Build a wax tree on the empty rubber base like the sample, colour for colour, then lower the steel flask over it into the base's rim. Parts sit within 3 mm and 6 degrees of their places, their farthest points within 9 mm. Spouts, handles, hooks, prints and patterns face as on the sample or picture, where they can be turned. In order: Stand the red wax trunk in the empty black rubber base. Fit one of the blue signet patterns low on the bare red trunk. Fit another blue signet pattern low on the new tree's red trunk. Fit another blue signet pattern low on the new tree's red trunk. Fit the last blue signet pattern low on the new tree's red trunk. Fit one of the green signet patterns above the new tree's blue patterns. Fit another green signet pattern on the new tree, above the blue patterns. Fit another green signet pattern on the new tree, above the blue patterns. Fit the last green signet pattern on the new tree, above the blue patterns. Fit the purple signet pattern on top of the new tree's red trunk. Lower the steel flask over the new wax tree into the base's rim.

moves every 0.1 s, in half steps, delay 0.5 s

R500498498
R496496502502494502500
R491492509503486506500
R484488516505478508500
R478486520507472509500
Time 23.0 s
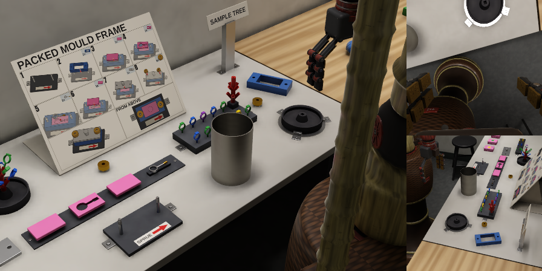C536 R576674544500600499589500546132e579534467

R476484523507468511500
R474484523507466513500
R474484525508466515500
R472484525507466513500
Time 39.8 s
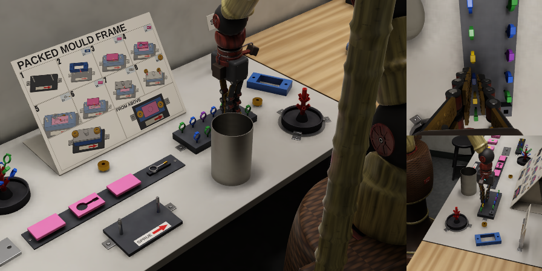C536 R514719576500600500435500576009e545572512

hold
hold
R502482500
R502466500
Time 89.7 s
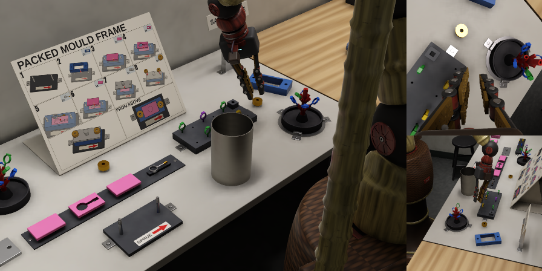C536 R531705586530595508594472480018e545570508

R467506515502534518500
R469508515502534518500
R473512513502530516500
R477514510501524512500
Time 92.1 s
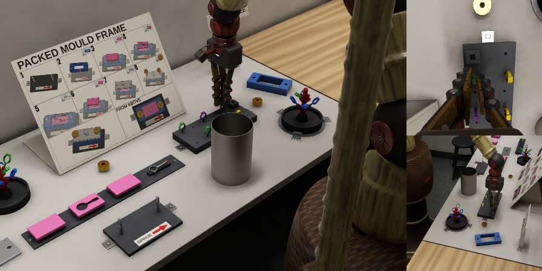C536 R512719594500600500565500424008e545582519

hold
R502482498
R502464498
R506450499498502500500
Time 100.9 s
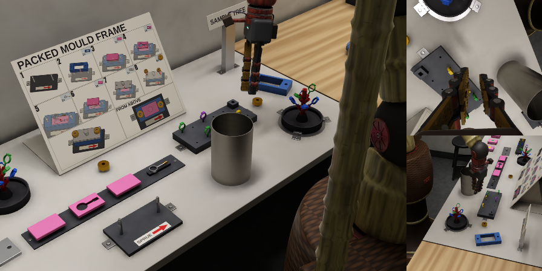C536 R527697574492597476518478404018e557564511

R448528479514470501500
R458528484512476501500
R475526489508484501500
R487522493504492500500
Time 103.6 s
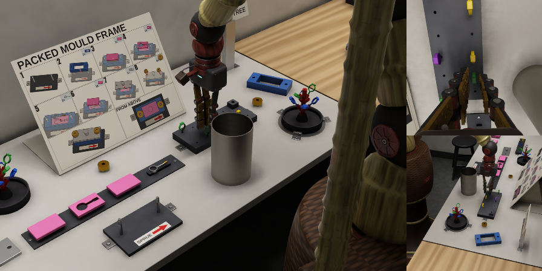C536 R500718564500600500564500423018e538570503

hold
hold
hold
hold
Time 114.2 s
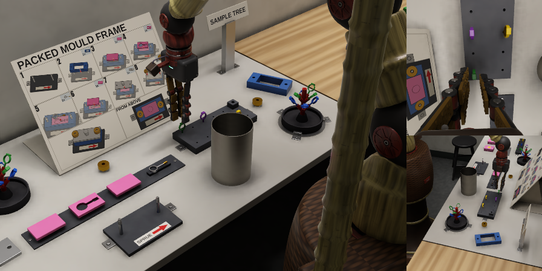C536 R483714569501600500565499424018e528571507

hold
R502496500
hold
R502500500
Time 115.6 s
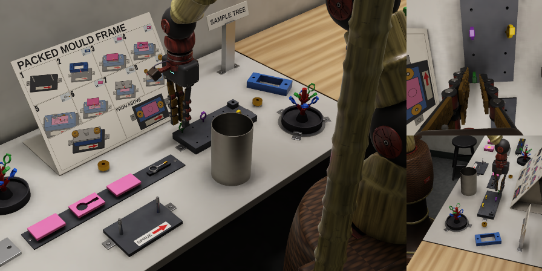C536 R483718569500600500565500424018e528573509

hold
hold
hold
hold
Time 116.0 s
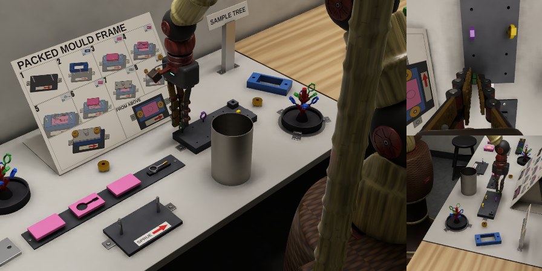C536 R483719569500600500565500424009e527574509

hold
hold
hold
hold
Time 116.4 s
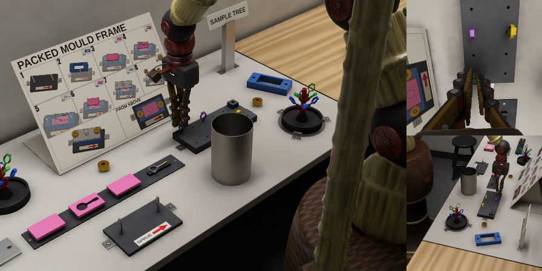C536 R483719569500600500565500424007e527574509

R504496498
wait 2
R502482498
R504466498
R510452501498500500500
R521450506496500498500
R538454514491500495500
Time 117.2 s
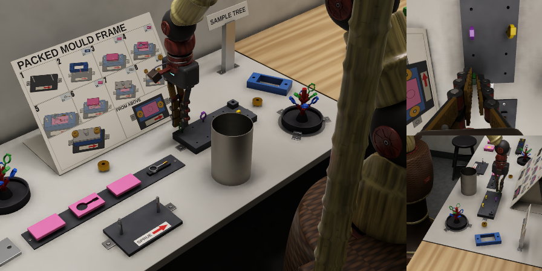C536 R483719569500600500565500424007e527574509

R559460522489500489500
R581470530484500486500
R598478536482500484500
R609482539480500482500
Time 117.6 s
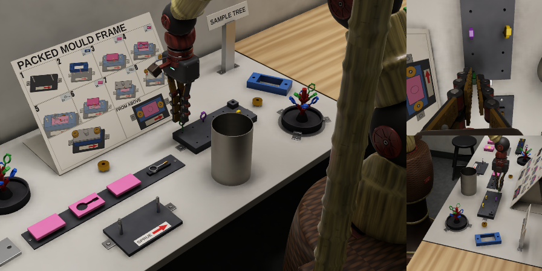C536 R484713569500600500565500424007e529570507

R611482539478500482500
R613484539478500480500
R613484539480500480500
R611484539480500480500
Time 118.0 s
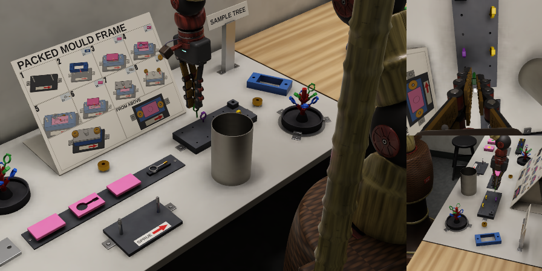C536 R495705574506599492565490425007e534568510

R611482539480500480500
R608484537480500480500
R604488536480500482500
R589494525482498486500
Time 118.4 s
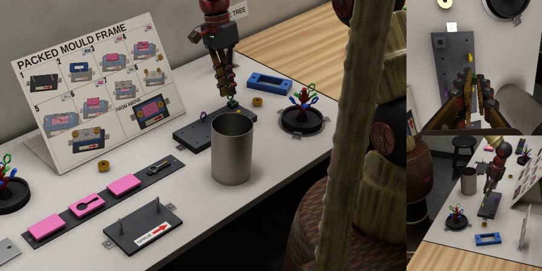C536 R517702583519595476562470428007e541574520

R572500515487498487500
R549506503493500491500
R528510495497500494500
R512504495
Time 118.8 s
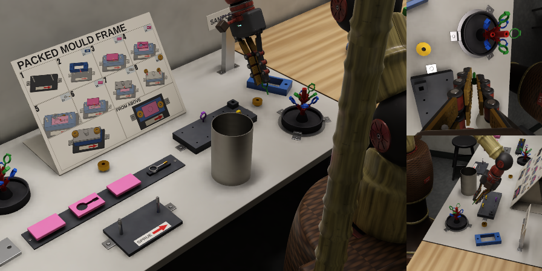C536 R540699592531587463557452433007e548584531

hold
hold
hold
hold
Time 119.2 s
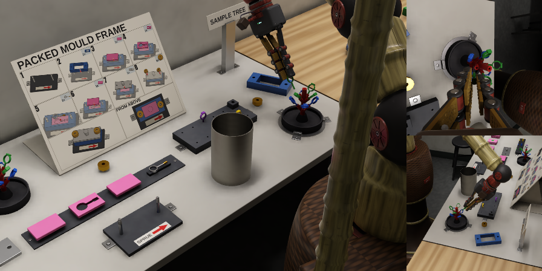C536 R556699597538580454552440439007e554594537

hold
R498498496
hold
hold
hold
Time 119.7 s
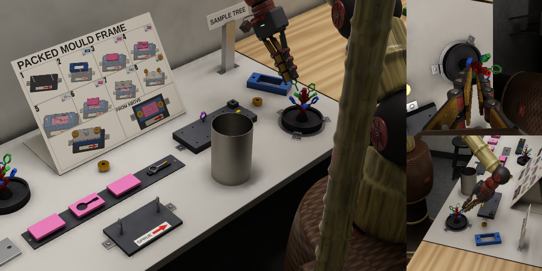C536 R557700596539580454552440439007e554594537

R501496494
R503498490500498500500
R503502490
R503506490
R507510487
R509512487
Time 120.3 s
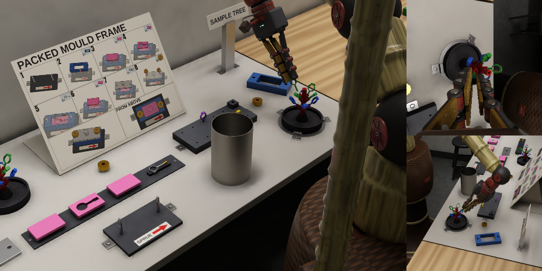C536 R557700596539580454552440439007e554594537

R509510487
R509510487
hold
hold
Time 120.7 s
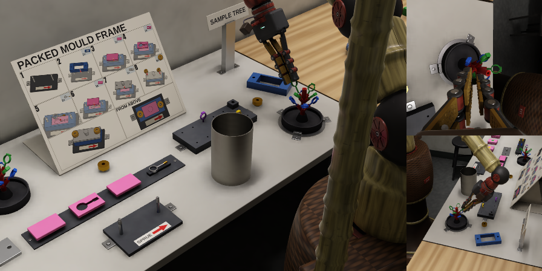C536 R558701595539580454552440440007e554593537

hold
R502500496
R500496498502500500511
hold
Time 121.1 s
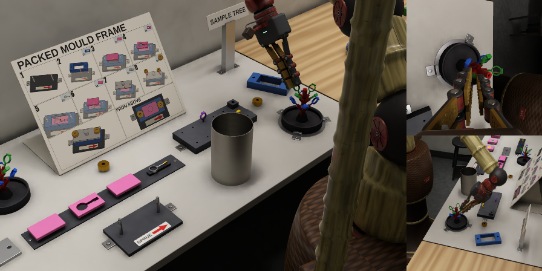C536 R559704593540580454552440440007e554593537

hold
hold
hold
hold
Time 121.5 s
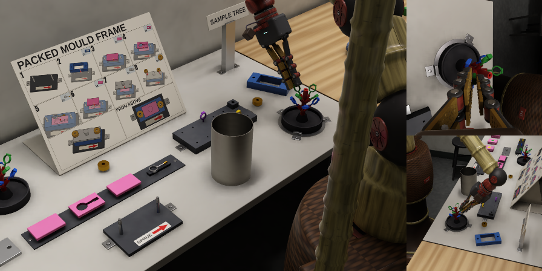C536 R559704593540580454552439440007e554593537

R498494498
R492486503500500502500
R483478506502500502500
R464478506507500505500
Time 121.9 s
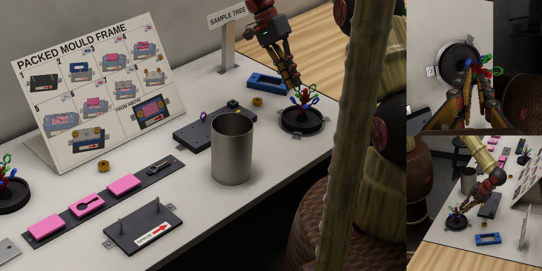C536 R559704593540580455552440439011e554593537

R444484500511500509500
R425496490515500513500
R410506481520500516500
R397512476524500522500
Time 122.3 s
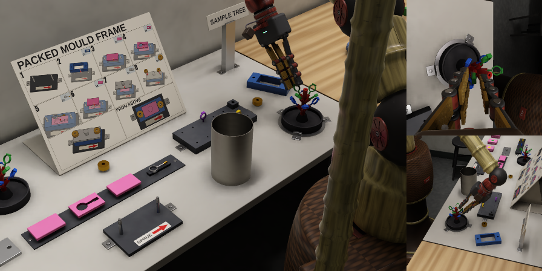C536 R559703593539580455552440439018e554592536

R393514473527500523500
R392518471527500523500
R391518473527500523500
R393520475527500523500
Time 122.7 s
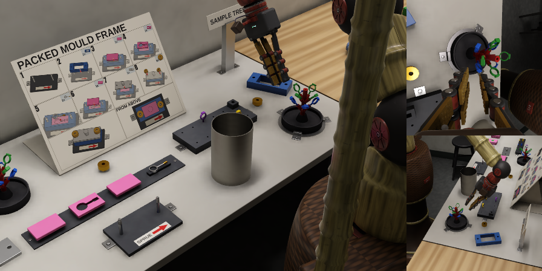C536 R548701594534585461556448435018e551587533

R399520476524500522500
R415520478520500518500
R432520483518500516500
R455520489511502513500
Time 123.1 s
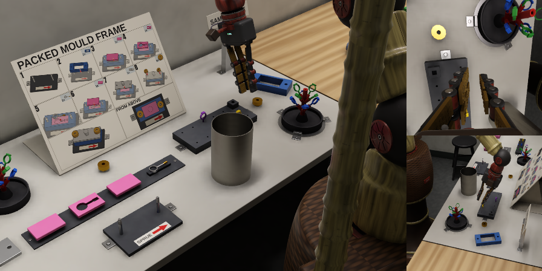C536 R525705588521595477562469428018e544577524

R477518492507502507500
R492510499502500504500
hold
hold
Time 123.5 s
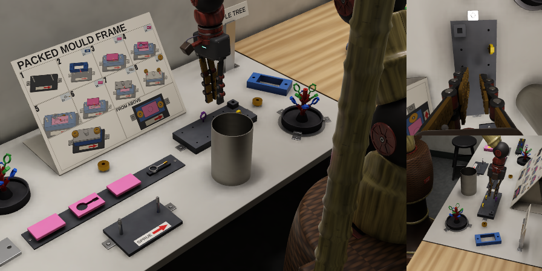C536 R504709583507600494565491425018e538572515

hold
hold
hold
R504498500
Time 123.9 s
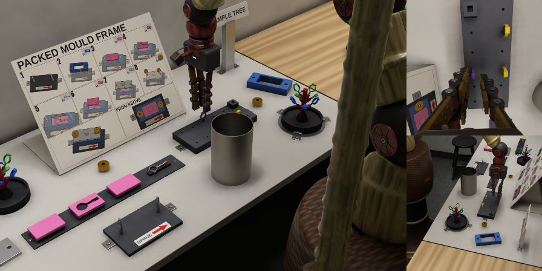C536 R497714581501600500565499424018e536572513

R506498501
Re495502511
hold
hold
hold
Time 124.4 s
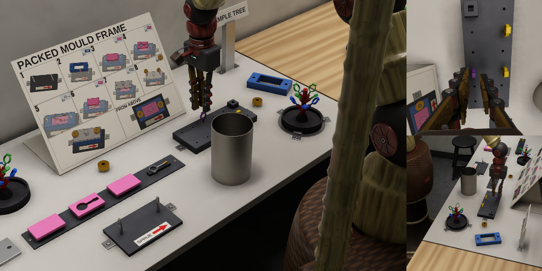C536 R497714581501600499565499424018e536572513

R502504498
R502512498502500502500
R502518498
R502516500500500502492
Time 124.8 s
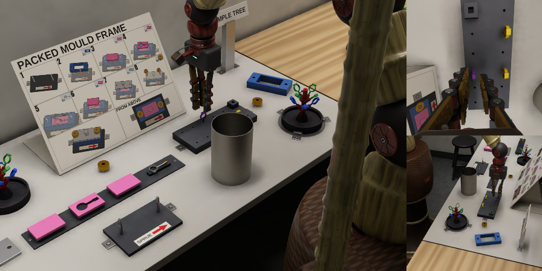C536 R497714581501600500565499424018e536572514

R502512500
R502506500
hold
hold
R504496498500500500491
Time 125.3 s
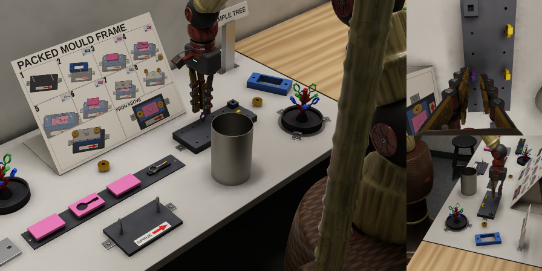C536 R497717581500600500565500424018e535573515

hold
hold
hold
hold
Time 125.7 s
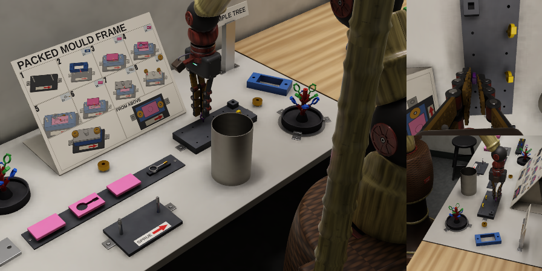C536 R497719581500600500565500424010e535575515

hold
hold
hold
R502482500
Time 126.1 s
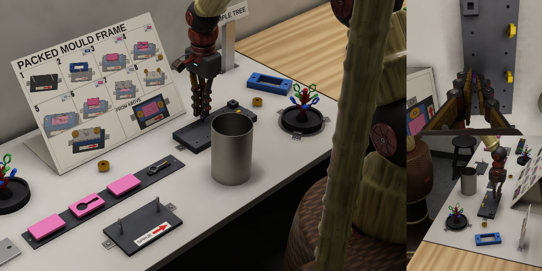C536 R497719581500600500565500424007e535575515

R504464500
R512448499
R524444498
R548446499
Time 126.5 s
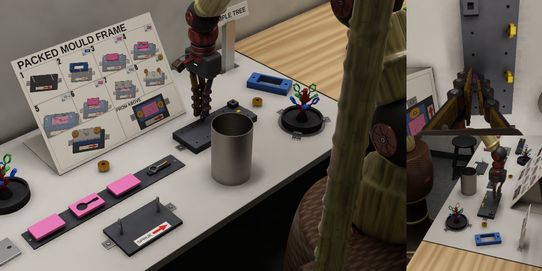C536 R497719581500600500565500424007e535575515

R566452501
R570464501
R564474501
R560480500500500498500
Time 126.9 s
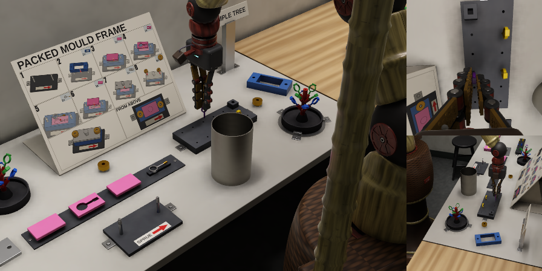C536 R499711581499600500565501424007e537571513

R558480500
R558480500
R561478502
R562480500
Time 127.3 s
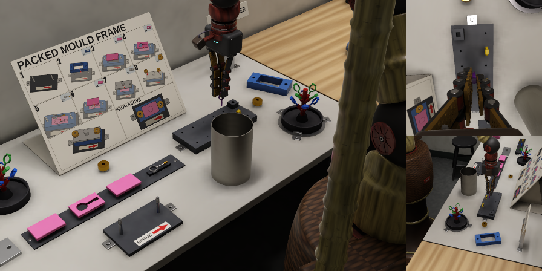C536 R511703582499600500565501424007e545563510

R560480500
R560482500
R558480500
R560480500
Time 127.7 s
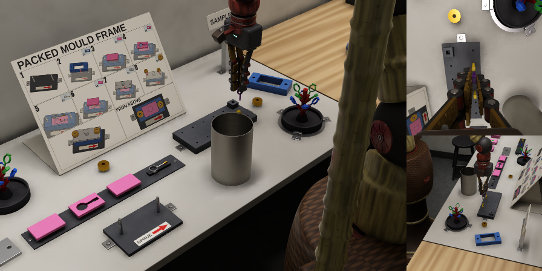C536 R524699582499600500565500424007e551559509

R560480500
R558480500
R556480500500500498500
R556482498
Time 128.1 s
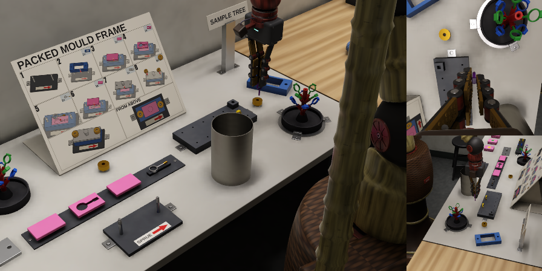C536 R536696583499600500565501424007e558556508

R556482498
R562486498
R562492500
R546504499
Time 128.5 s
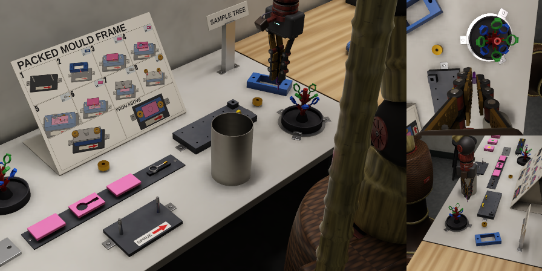C536 R549692584499600500565501424007e565553506

R524510500
R508508497
hold
hold
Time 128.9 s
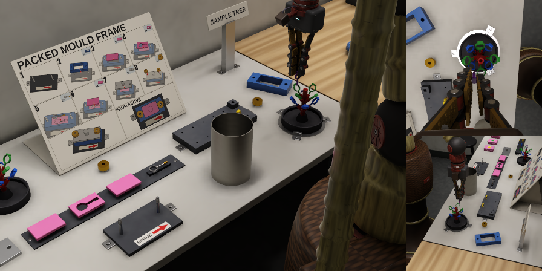C536 R562689584500600500565500424007e571551505

hold
hold
hold
hold
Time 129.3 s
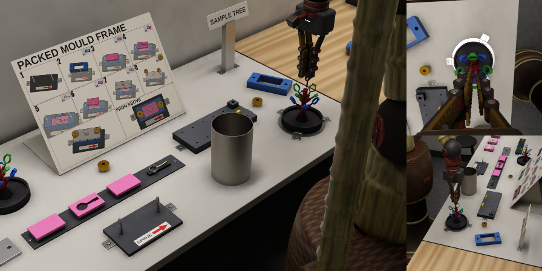C536 R567691585500600500565500424007e574552506

R498496496
hold
R498496496
hold
hold
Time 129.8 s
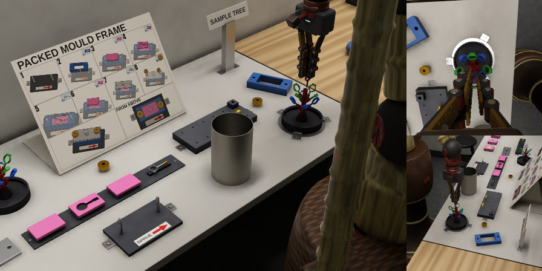C536 R567691585500600500565500424007e574551506

R498498500
R498502500
R498506500
R500508498
R500510498
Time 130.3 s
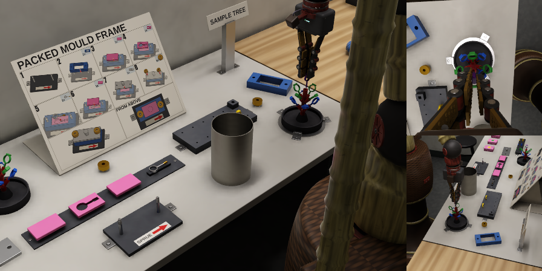C536 R566691584500600500565500424007e574551506

R500512498
R498514498
R498514500
R498510498
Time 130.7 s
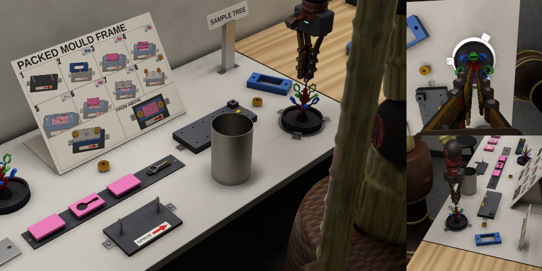C536 R566693585500600500565500424007e573552506

hold
hold
R500500496
R500496496498500500511
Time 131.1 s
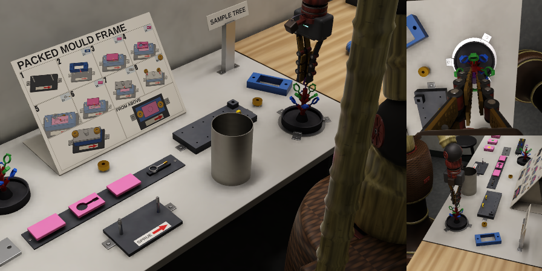C536 R566695585500600500565500424007e573554508

hold
hold
hold
hold
hold
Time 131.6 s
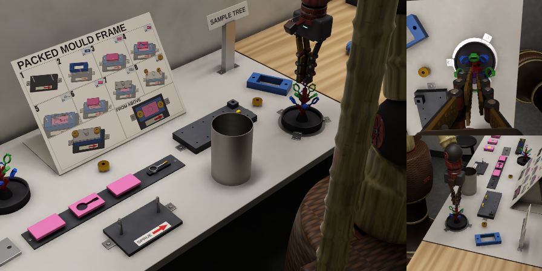C536 R566696585500600500565500424007e573554508

R500494498
R498482496
R491470491502500500540
R477462476502500500540
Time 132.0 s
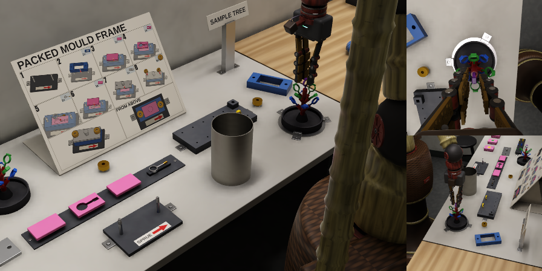C536 R566696585500600499565499424018e573554508

R461464458500500500540
R442470442500500500540
R431478431500500500540
R437484438498500500540
